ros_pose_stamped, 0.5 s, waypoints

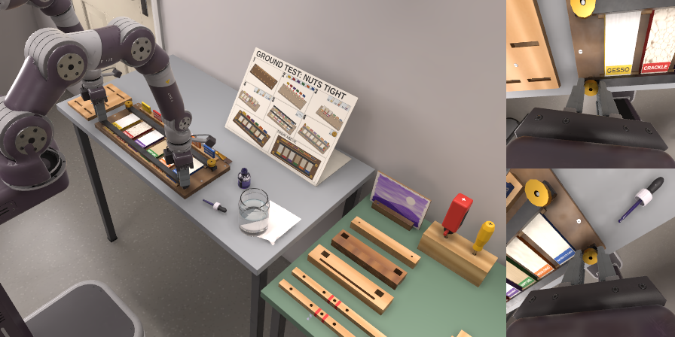R 441 -188 879, 0 0 -100, -43 -90 -1, 27. L 444 260 879, 0 0 -100, -26 -96 0, 25. Base. Camera -141 -1007 1828, 54 50 -68, 69 -72 2
right_pose: {position: {x: 0.4407, y: -0.1879, z: 0.8793}, orientation: {x: -0.975, y: 0.223, z: -0.001, w: 0.002}}
right_gripper: {position: 0.0268}
left_pose: {position: {x: 0.4438, y: 0.2601, z: 0.8790}, orientation: {x: -0.991, y: 0.134, z: 0.002, w: 0.000}}
left_gripper: {position: 0.0251}
base: {forward: 0.0000, left: 0.0000, turn_left: 0.000}

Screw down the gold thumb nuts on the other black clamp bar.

right_pose: {position: {x: 0.4401, y: -0.1877, z: 0.8774}, orientation: {x: -0.720, y: 0.694, z: -0.002, w: 0.001}}
right_gripper: {position: 0.0001}
left_pose: {position: {x: 0.4433, y: 0.2604, z: 0.8780}, orientation: {x: -0.780, y: 0.626, z: 0.001, w: 0.001}}
left_gripper: {position: 0.0002}
